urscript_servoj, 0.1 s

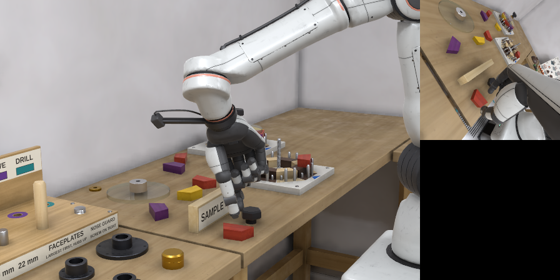R joints -40 6 112 -56 103 80, 409 189 70, -25 5 -97, 33 -94 -13, 25, tips 21 34 177, 22 99 178, 9 62 105, -14 57 94, -31 55 85. Torso joints 398. Base. Camera -227 1308 503, 52 -83 -22, -85 -53 -1
servoj([-0.6978, 0.0968, 1.9461, -0.9728, 1.7922, 1.4012])
rq_move(208)
set_thumb([0.021, 0.034, 0.177])
set_index([0.022, 0.099, 0.178])
set_middle([0.009, 0.062, 0.105])
set_ring([-0.014, 0.057, 0.094])
set_little([-0.031, 0.055, 0.085])
set_torso([0.398])
set_base([0.000, 0.000, 0.0000])

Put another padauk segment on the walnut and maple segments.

servoj([-0.6947, 0.1708, 1.8973, -0.9845, 1.8769, 1.5035])
set_thumb([0.021, 0.035, 0.177])
set_index([0.021, 0.099, 0.178])
set_middle([0.009, 0.061, 0.105])
set_little([-0.030, 0.055, 0.085])
set_base([0.000, 0.000, 0.0001])
